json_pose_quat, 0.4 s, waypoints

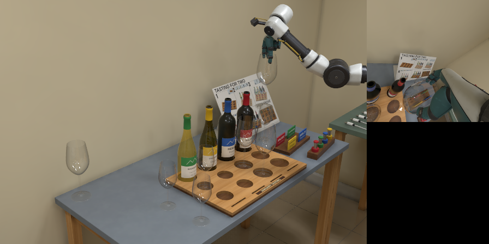R 554 -500 492, 0 0 -100, 1 -100 0, 68, tips 15 5 124, 24 88 125, 6 88 125, -10 42 56, -22 42 51. Base. Camera 960 1375 989, -2 -92 -39, -100 2 0
{"arm": {"position": [0.554, -0.500, 0.492], "rotation": [0.001, 1.000, 0.006, 0.001], "gripper": 0.068, "thumb": [0.015, 0.005, 0.124], "index": [0.024, 0.088, 0.125], "middle": [0.006, 0.088, 0.125], "ring": [-0.010, 0.042, 0.056], "little": [-0.022, 0.042, 0.051]}, "base": [0.000, 0.000, 0.000]}

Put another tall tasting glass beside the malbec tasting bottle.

{"arm": {"position": [0.550, -0.504, 0.330], "rotation": [0.002, 1.000, 0.006, 0.000], "gripper": 0.055, "thumb": [0.016, 0.034, 0.122], "index": [0.023, 0.072, 0.125], "middle": [0.006, 0.075, 0.123], "ring": [-0.011, 0.042, 0.056]}}
